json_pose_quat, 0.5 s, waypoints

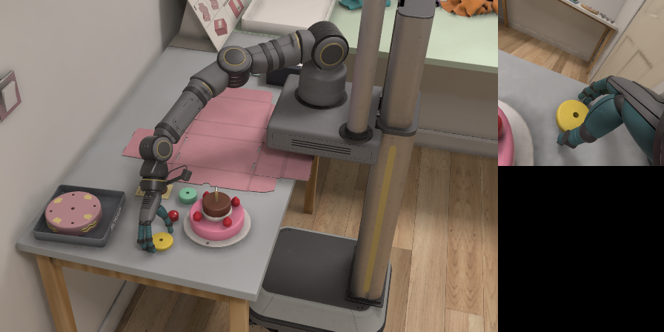R 346 547 17, -33 9 -94, 26 96 0, 63, tips 13 1 105, 17 77 106, 3 77 105. Base. Camera -126 1564 1120, 19 -76 -62, -97 -25 1
{"arm": {"position": [0.346, 0.547, 0.017], "rotation": [0.172, -0.130, -0.976, -0.022], "gripper": 0.063, "thumb": [0.013, 0.001, 0.105], "index": [0.017, 0.077, 0.106], "middle": [0.003, 0.077, 0.105]}, "base": [0.000, 0.000, 0.000]}

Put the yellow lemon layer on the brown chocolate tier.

{"arm": {"position": [0.346, 0.547, 0.013], "rotation": [0.172, -0.131, -0.976, -0.023], "gripper": 0.048, "thumb": [0.013, 0.014, 0.105], "index": [0.018, 0.068, 0.106], "middle": [0.004, 0.072, 0.105]}}
